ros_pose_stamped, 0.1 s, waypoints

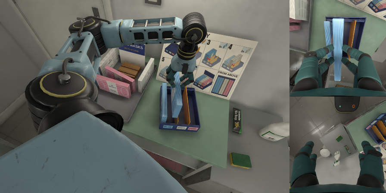R 441 -165 406, 0 0 -100, 0 100 0, 112, tips 19 -66 131, 19 66 131, -19 66 131, -19 -66 131. L 442 273 207, -1 0 -100, 74 -68 -1, 17, tips 19 17 131, 19 -16 131, -19 -16 131, -19 17 130. Base. Head 51 54. Camera 100 57 641, 36 45 -81, 78 -62 0
right_pose: {position: {x: 0.4406, y: -0.1654, z: 0.4055}, orientation: {x: 0.000, y: 1.000, z: 0.000, w: 0.000}}
right_gripper: {position: 0.1117}
right_thumb: {thumb_x: 0.0186, thumb_y: -0.0659, thumb_z: 0.1311}
right_index: {index_x: 0.0186, index_y: 0.0657, index_z: 0.1312}
right_middle: {middle_x: -0.0186, middle_y: 0.0657, middle_z: 0.1312}
right_ring: {ring_x: -0.0186, ring_y: -0.0657, ring_z: 0.1312}
left_pose: {position: {x: 0.4421, y: 0.2726, z: 0.2071}, orientation: {x: -0.916, y: -0.401, z: 0.004, w: 0.003}}
left_gripper: {position: 0.0166}
left_thumb: {thumb_x: 0.0186, thumb_y: 0.0167, thumb_z: 0.1305}
left_index: {index_x: 0.0186, index_y: -0.0160, index_z: 0.1309}
left_middle: {middle_x: -0.0186, middle_y: -0.0160, middle_z: 0.1307}
left_ring: {ring_x: -0.0186, ring_y: 0.0169, ring_z: 0.1304}
base: {forward: 0.0000, left: 0.0000, turn_left: 0.000}
head: {pan: 0.898, tilt: 0.951}

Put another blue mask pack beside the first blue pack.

right_pose: {position: {x: 0.4401, y: -0.1644, z: 0.4058}, orientation: {x: 0.000, y: 1.000, z: -0.001, w: 0.000}}
left_pose: {position: {x: 0.4445, y: 0.2717, z: 0.2000}, orientation: {x: -0.914, y: -0.406, z: -0.001, w: 0.001}}
left_gripper: {position: 0.0016}
left_thumb: {thumb_x: 0.0186, thumb_y: 0.0062, thumb_z: 0.1269}
left_index: {index_x: 0.0186, index_y: 0.0008, index_z: 0.1244}
left_middle: {middle_x: -0.0186, middle_y: -0.0013, middle_z: 0.1244}
left_ring: {ring_x: -0.0186, ring_y: 0.0017, ring_z: 0.1249}
base: {forward: -0.0002, left: 0.0000, turn_left: 0.000}
head: {pan: 0.894, tilt: 0.949}
